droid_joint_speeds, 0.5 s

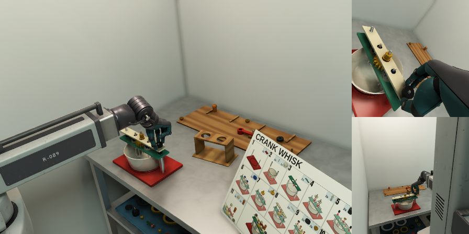R joints -3 92 32 22 -62 -40, 638 108 1009, 0 -2 -100, 79 61 -1, 30, tips 15 25 122, 24 69 122, 6 70 123, -8 30 75, -18 31 67. Torso joints 696. Base. Camera 176 -913 1701, 42 78 -47, 84 -52 -11

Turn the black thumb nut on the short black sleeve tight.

[0.10, 0.00, 0.122, 0.38, -0.69, -1.17, 0.68, 0.000, 0.000, 0.000, 0.000, 0.000, 0.000, 0.000, 0.000, 0.000, 0.001, 0.004, 0.006, 0.001, -0.001, 0.006, 0.000, 0.000, 0.000, 0.000]
